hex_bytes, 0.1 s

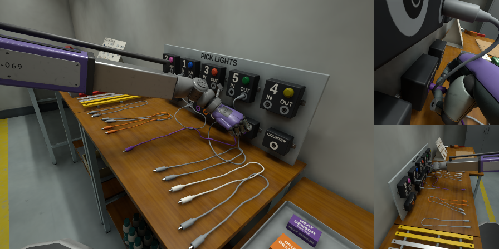R 221 338 606, 50 85 15, 59 -20 -78, 0, tips 14 38 104, 19 58 103, 7 33 70, -8 28 63, -17 31 56. Base. Camera 390, 3 46 89, 100 -6 0

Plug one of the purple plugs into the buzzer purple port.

7E68117F6800800800FFF800800800800800800800800800800800800800800800800800800
